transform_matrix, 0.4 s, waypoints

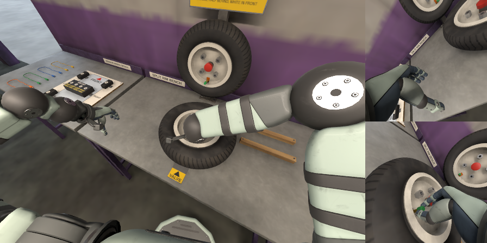R 466 37 137, 1 -1 -100, 99 13 1, 3, tips 14 28 104, 14 49 106, 5 38 55, -8 36 48. L 431 363 198, 0 1 -100, -100 6 1, 70, tips 13 2 105, 18 -81 105, 3 -81 105, -10 -81 102. Base. Camera 130 16 635, 64 10 -76, 16 -99 0
right matrix: -0.129 0.992 0.010 0.466 0.992 0.129 -0.010 0.037 -0.011 0.009 -1.000 0.137; gripper: 0.003; thumb: 0.014 0.028 0.104; index: 0.014 0.049 0.106; middle: 0.005 0.038 0.055; ring: -0.008 0.036 0.048
left matrix: -0.061 -0.998 -0.005 0.431 -0.998 0.061 0.006 0.363 -0.006 0.005 -1.000 0.198; gripper: 0.070; thumb: 0.013 0.002 0.105; index: 0.018 -0.081 0.105; middle: 0.003 -0.081 0.105; ring: -0.010 -0.081 0.102
base: 0.000 0.000 0.000

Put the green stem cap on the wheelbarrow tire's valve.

right matrix: -0.127 0.992 0.009 0.466 0.992 0.127 -0.009 0.037 -0.011 0.008 -1.000 0.136; gripper: 0.007; thumb: 0.013 0.025 0.104; index: 0.013 0.051 0.105; middle: 0.004 0.038 0.057; ring: -0.008 0.035 0.048
left matrix: -0.061 -0.998 -0.005 0.432 -0.998 0.061 0.008 0.363 -0.007 0.005 -1.000 0.198; index: 0.018 -0.080 0.106; middle: 0.003 -0.080 0.105
